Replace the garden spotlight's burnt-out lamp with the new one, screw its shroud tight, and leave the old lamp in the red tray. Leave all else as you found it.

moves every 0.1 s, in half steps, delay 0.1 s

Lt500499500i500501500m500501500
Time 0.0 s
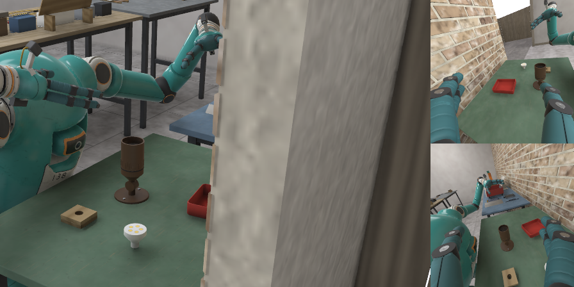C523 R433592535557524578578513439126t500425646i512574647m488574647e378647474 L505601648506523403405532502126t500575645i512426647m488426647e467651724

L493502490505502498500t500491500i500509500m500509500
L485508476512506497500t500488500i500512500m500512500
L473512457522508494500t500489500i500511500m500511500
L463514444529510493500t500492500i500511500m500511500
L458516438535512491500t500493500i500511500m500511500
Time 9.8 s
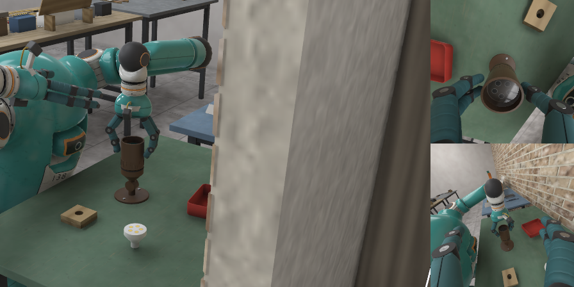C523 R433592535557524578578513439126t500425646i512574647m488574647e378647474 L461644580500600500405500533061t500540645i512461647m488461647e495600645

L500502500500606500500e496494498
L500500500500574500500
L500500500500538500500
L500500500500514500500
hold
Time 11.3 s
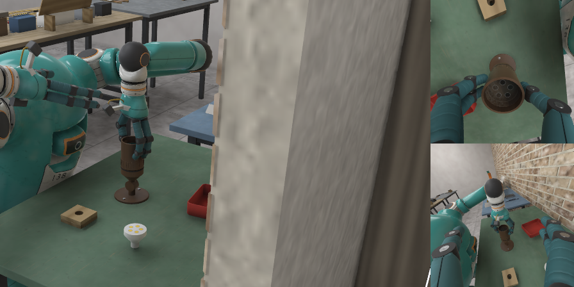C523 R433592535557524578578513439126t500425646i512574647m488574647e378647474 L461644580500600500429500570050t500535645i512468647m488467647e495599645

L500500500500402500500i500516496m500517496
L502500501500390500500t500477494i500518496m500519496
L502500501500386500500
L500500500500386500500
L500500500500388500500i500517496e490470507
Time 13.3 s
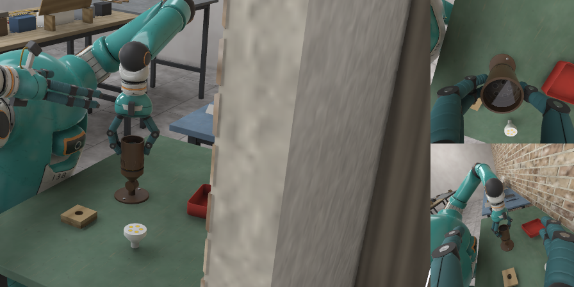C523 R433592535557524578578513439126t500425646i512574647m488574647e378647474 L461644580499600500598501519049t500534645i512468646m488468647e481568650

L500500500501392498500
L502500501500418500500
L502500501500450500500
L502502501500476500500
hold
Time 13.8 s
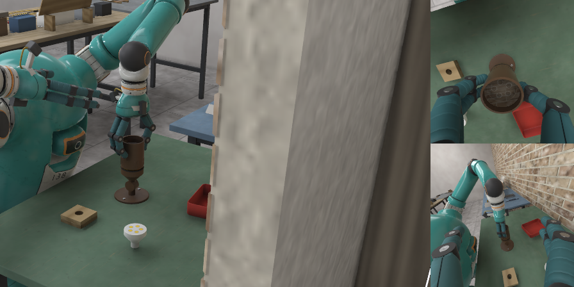C523 R433592535557524578578513439126t500425646i512574647m488574647e378647474 L460644580500600500567500574049t500534645i512468646m488467647e477563650

hold
L502500501501504498500t500483496i500513497m500514497
L502500501501506498500t500494499i500505499m500505499
L502502501500512500500t500501500i500499500m500499500
L502502501500524500500t500502500i500498500m500498500
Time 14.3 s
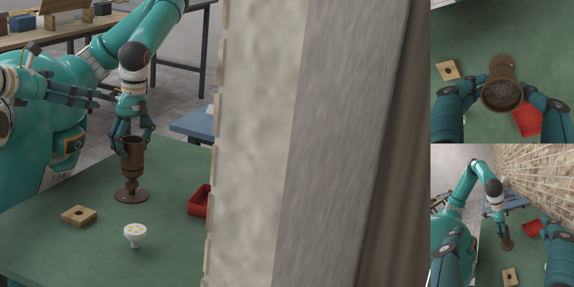C523 R433592535557524578578513439126t500425646i512574647m488574647e378647474 L461644580500600500570500571051t500535645i512467646m488466647e477563650

L502500501500558500500t500503500i500497500m500497500
L500500500500592500500t500504500i500497500m500497500
L501500498500610500500t500504500i500495500m500496500
L499500497500612500500i500497500m500497500
L498500499500612500500t500501500e521530498
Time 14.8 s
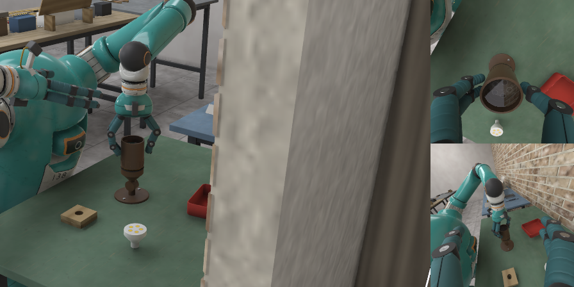C523 R433592535557525578578513439126t500425646i512574647m488574647e378647474 L461644580500600500600500500061t500540645i512462646m488462647e483571650

L500500500500614500500
L500500500500614500500
L500502500500614500500
L500502500501614498500e515528496
L500500500501612498500
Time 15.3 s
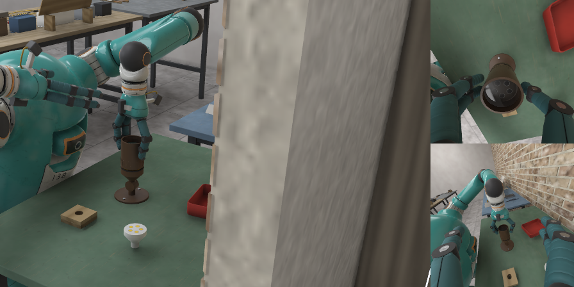C523 R433592535557525578578513439126t500425646i512574647m488574647e378647474 L461644580500600500549500413062t500540645i512461646m488461647e488580649

L498498499500612500500
L499500497500614500500e513528495
L500502500500614500500
L500500500500612500500
L500500500500612500500
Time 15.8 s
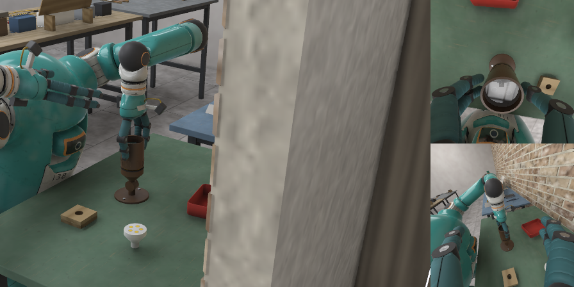C523 R433592535557524578578513439126t500425646i512574647m488574647e378647474 L461644580500600500450500413062t500540645i512461646m488461647e492588648

L500500500500614500500e508524492
L500500500500614500500
L500500500500612500500
L500502500500612500500
L500500500501614498500
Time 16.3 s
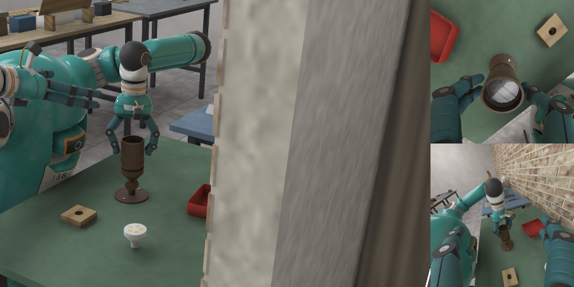C523 R433592535557525578578513439126t500425646i512574647m488574647e378647474 L461644580500600499400500500062t500540645i512461646m488461647e494596646

L500500500501614498500e504522491
L500500500502610501500
L500500500502594501500
L500500500500572500500
L498500499500542500500
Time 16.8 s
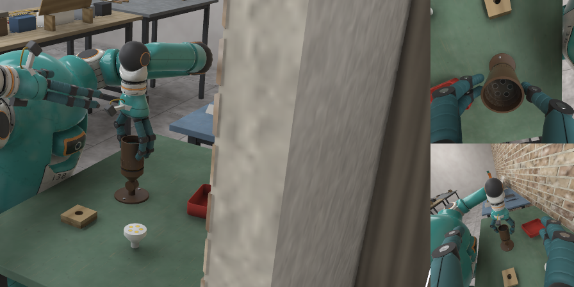C523 R433592535557524578578513439126t500425646i512574647m488574647e378647474 L461644580500600500438500578062t500540645i512461646m488461647e496602644

hold
L500500500500502500500
hold
Lt500496500i500504500m500504500
L500500500500498500500t500495500i500505500m500505500
L500500500500496500500t500495500i500505500m500505500
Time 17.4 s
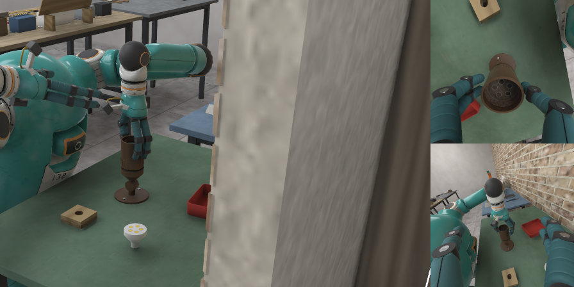C523 R433592535557524578578513439126t500425646i512574647m488574647e378647474 L461644580500600500443500582057t500538645i512464646m488463647e496602644

L500500500500494500500t500499500i500505500m500505500
L500500500500494500500t500501500i500505500m500505500
L501500498500492500500i500499500m500505500
L500500500500488500500t500491499i500505499m500505499
L499500502500474500500t500481496i500511498m500510498e498488504
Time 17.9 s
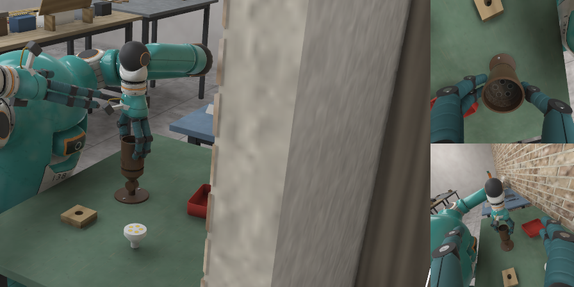C523 R433592535557524578578513439126t500425646i512574647m488574647e378647474 L461644580500600500437500578053t500537645i512467646m488468647e496602644

L500500500500456500500t500475493i500517496m500515496
L500500500500428500500t500477494m500517496
L502500501500402500500t500477494i500518496m500518496
L502500501500390500500e493468510
L500500500500386500500
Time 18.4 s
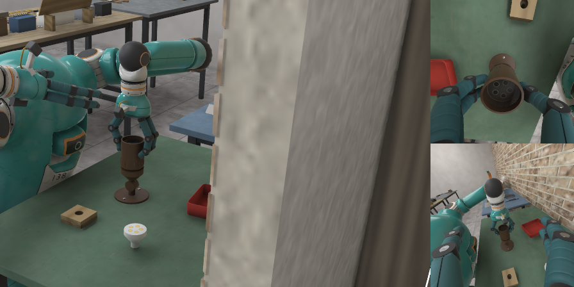C523 R433592535557524578578513439126t500425646i512574647m488574647e378647474 L461644580500600500402500518050t500535645i512468646m488468646e495596646

L500500500500386500500
L500500500500386500500
L500500500500386500500
L499500502500388500500e490470509
L499500502500388500500
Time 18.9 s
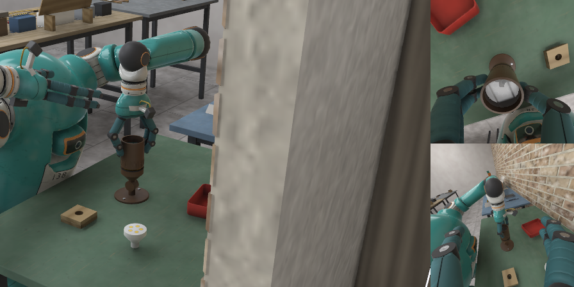C523 R433592535557525578578513439126t500425646i512574647m488574647e378647474 L461644580500600500435500424050t500535645i512468646m488468646e492589648

L500500500500386500500
L500500500500386500500
L500500500498386499500e486468507
L498500499498388499500
L498500499500386500500
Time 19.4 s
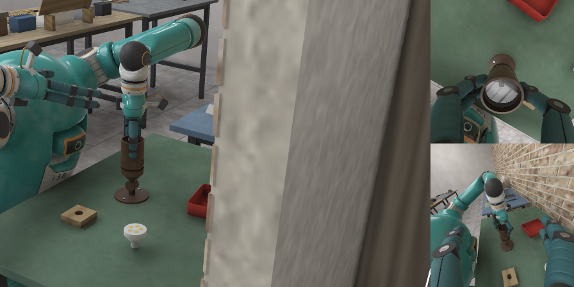C523 R433592535557524578578513439126t500425646i512574647m488574647e378647474 L461644580500600500533500406050t500535645i512468646m488467646e489581649

L500500500500386500500e481466503
L500500500500386500500
L500500500500388500500
L500500500500388500500e479466504
L500500500500386500500
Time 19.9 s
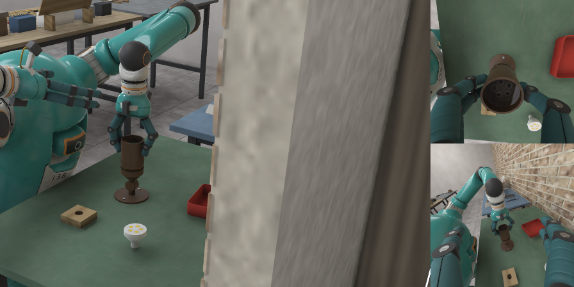C523 R433592535557524578578513439126t500425646i512574647m488574647e378647474 L461644580500600500598500481050t500535645i512468646m488467646e484572650

L500500500500386500500
L500500500500386500500
L500500500501392498500
L501500498501418498500e473470497
L501500498500450500500
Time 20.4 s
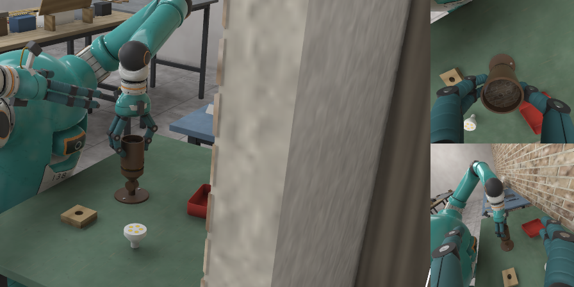C523 R433592535557524578578513439126t500425646i512574647m488574647e378647474 L460644580500600500572500569050t500535645i512468646m488468646e477564650

L502500501500476500500
hold
hold
L500502500500504500500t500483496i500513497m500514497
L501502498500506500500t500494499i500505499m500505499
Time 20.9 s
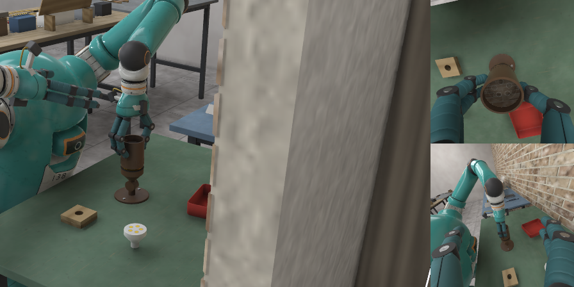C523 R433592535557524578578513439126t500425646i512574647m488574647e378647474 L460644580500600500565500576050t500535645i512468646m488467646e476563650

L503500499500512500500t500501500i500499500m500499500
L500500500501522498500t500502500i500498500m500498500
L500502500500558500500t500503500i500497500m500497500
L500502500500594500500t500504500i500497500m500496500
L502500501500610500500i500497500
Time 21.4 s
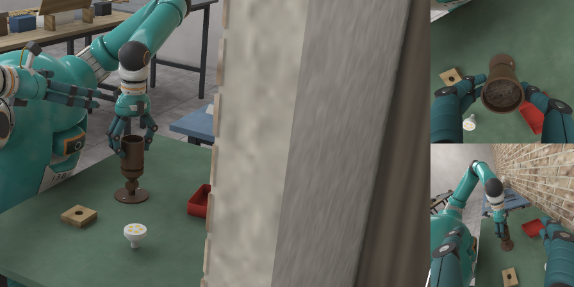C523 R433592535557524578578513439126t500425646i512574647m488574647e378647474 L461644580500600500590500543057t500539645i512464646m488464647e480567650

L500500500500612500500t500501500i500497500m500497500
L498500499500612500500e522530499
L500500500500612500500
L500500500500614500500
L501502498500614500500e518530495
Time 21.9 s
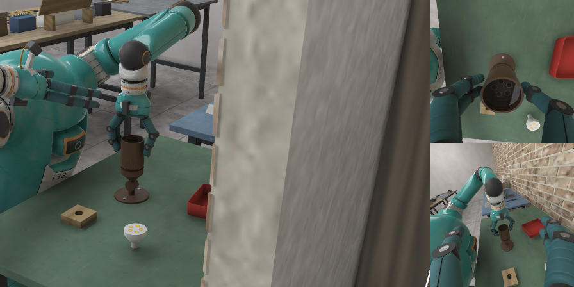C523 R433592535557524578578513439126t500425646i512574647m488574647e378647474 L461644580500600500583500444061t500540645i512462646m488461646e487576650

L501500498500614500500
L498500499500612500500
L500500500500612500500
L500500500500614500500
L500500500500614500500e510526493
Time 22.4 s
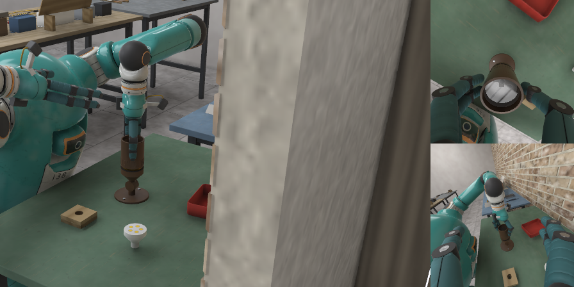C523 R433592535557525578578513439126t500425646i512574647m488574647e378647474 L461644580500600500493500400061t500540645i512462646m488461646e491585649

L498500499500612500500
L498500499501612498500
L500500500500614500500
L500500500500614500500e510528493
L500500500500612500500
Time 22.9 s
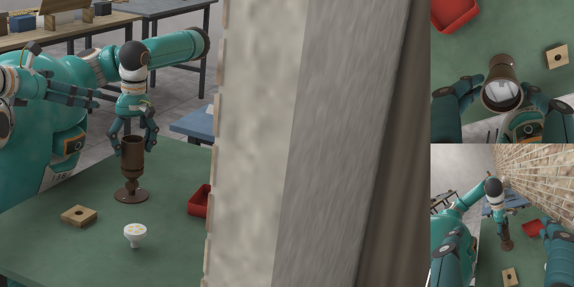C523 R433592535557524578578513439126t500425646i512574647m488574647e378647474 L461644580500600500410500456061t500540645i512462646m488461646e494593647

L500500500500612500500
L500502500500614500500e507526494
L500500500500614500500
L500500500500610500500
L500500500500598500500e503516493
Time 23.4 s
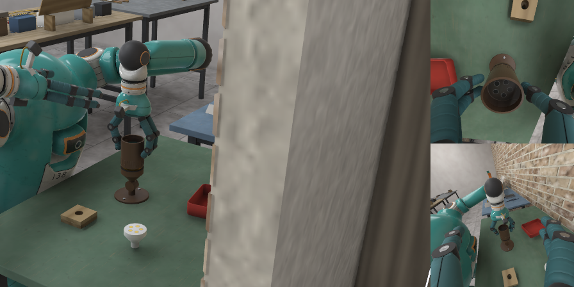C523 R433592535557524578578513439126t500425646i512574647m488574647e378647474 L461644580500600500416500555061t500540645i512462646m488461646e495600645

L500500500501580498500e497490501
L500500500501548498500e495480502
hold
hold
hold
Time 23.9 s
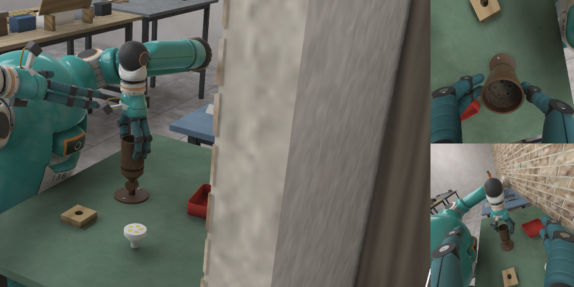C523 R433592535557524578578513439126t500425646i512574647m488574647e378647474 L461644580501600500443500582061t500540645i512462646m488461646e495598645

L500500500499498502500t500496500i500504500m500504500
L500500500499496502500t500495500i500505500m500505500
L500500500500494500500t500495500m500505500
L500500500500494500500t500500501i500505500m500505500
L501500498500492500500t500501500i500505500m500505500
L501500498500488500500i500501500m500505500
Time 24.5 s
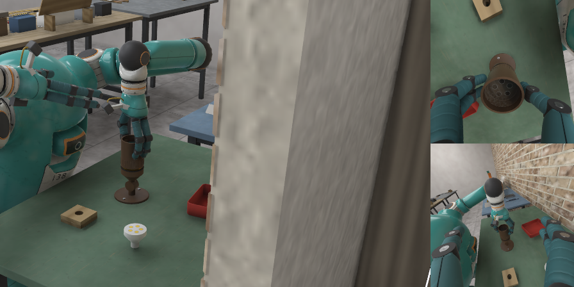C523 R433592535557524578578513439126t500425646i512574647m488574647e378647474 L461644580500600500440500580053t500537646i512467646m488467647e495598645

L500500500500476500500t500491498i500504499m500504499
L499500502500456500500t500481496i500509498m500509498
L499500502500428500500t500475493i500515496m500515496
L500500500500402500500t500477494m500516496e492470508
L500500500500390500500t500477494i500517496m500518496
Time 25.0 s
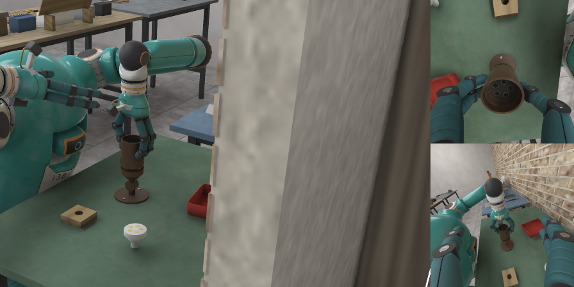C523 R433592535557524578578513439126t500425646i512574647m488574647e378647474 L461644580500600500412500547049t500535645i512468646m488468646e494594646

L500500500500386500500
L500500500500386500500
L500500500500386500500e489468506
L500500500500386500500
L500500500500386500500
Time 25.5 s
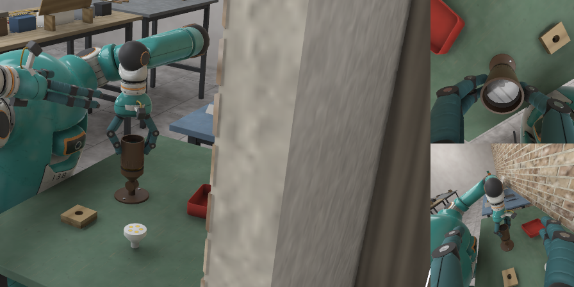C523 R433592535557524578578513439126t500425646i512574647m488574647e378647474 L461644580500600500415500447049t500535645i512468646m488468646e491586648

L500500500499388502500e488472508
L498500499498388499500
L498500499498386499500
L498500499500386500500e482466505
L498500499500386500500
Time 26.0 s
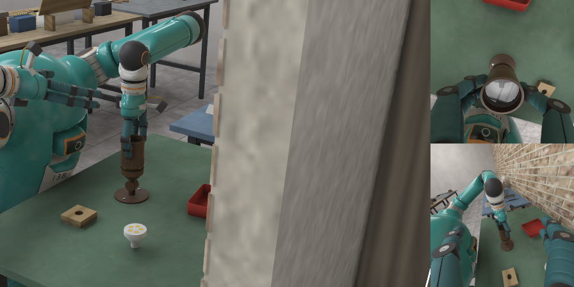C523 R433592535557524578578513439126t500425646i512574647m488574647e378647474 L461644580500600500503500400049t500534645i512468646m488468646e487578649

L498500499500386500500
L498500499498388499500
L498500499498388499500e477464503
L498498499500386500500
L498498499500386500500e482476501
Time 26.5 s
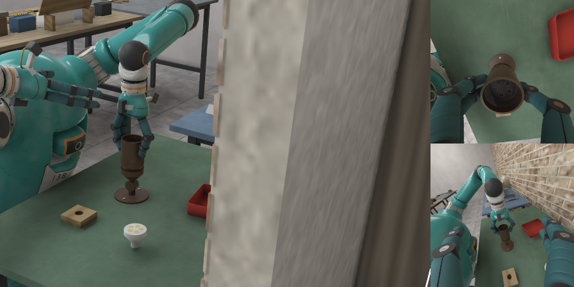C523 R433592535557524578578513439126t500425646i512574647m488574647e378647474 L461644580500600500588500452049t500535645i512468646m488468646e482569650

L498498499498386499500e488486501
L498496499498388499500e497496501
L498496499500388500500
L500496500500392500500
L500494500501418498500
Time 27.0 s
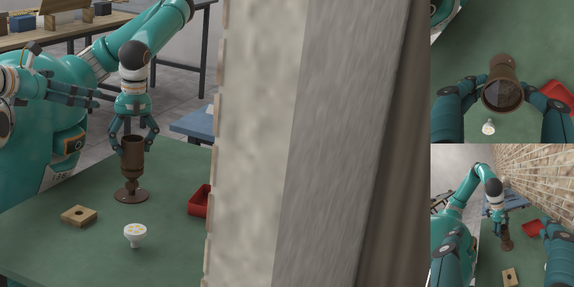C523 R433592535557524578578513439126t500425646i512574647m488574647e378647474 L460643580500600500586500552049t500535645i512469646m488468646e479565650

L500494500500450500500
L500498500500476500500
hold
hold
hold
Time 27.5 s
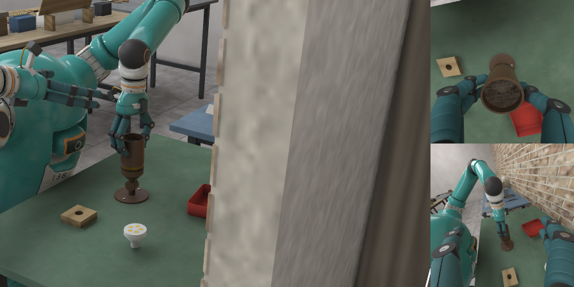C523 R433592535557524578578513439126t500425646i512574647m488574647e378647474 L460643580500600500564500577049t500535645i512469646m488468646e477563650

Rt500508500i500492500m500492500 L500492500
R503502503t500512500i500488500m500488500 L500482500
R518512514495498502500t500511500i500489500m500489500 L500466500
R536524531491498505500t500509499i500490499m500490499 L500454500
R556536547489496506500t500507500i500489500m500489500 L500444500
R566546558484496506500t500506500i500489500m500489500 L504444502
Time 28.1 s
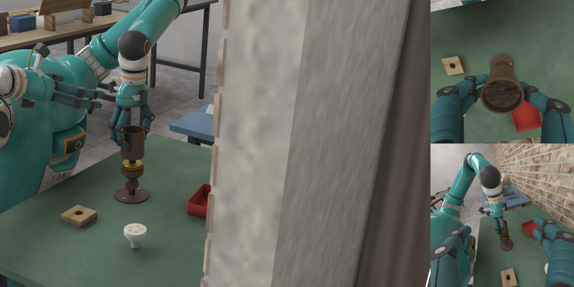C523 R438595540555529578579512440101t500440646i512558647m488558647e379644473 L460635580500600500564500577049t500535645i512469646m488468646e475561652

R568552563484496506500t500506500i500488500m500488500 L524454515498504495500e509506528
R565554566483496508500t500507500i500490500m500490500 L549470533495510491500e524518550
R555546559478494510500t500507500i500496500m500496500 L573492548494512489500
R540536548474492510500t500508500i500497500m500497500 L581508553493512486500
R527526532474492510500t500499500i500499500m500499500 L576516551495512487500
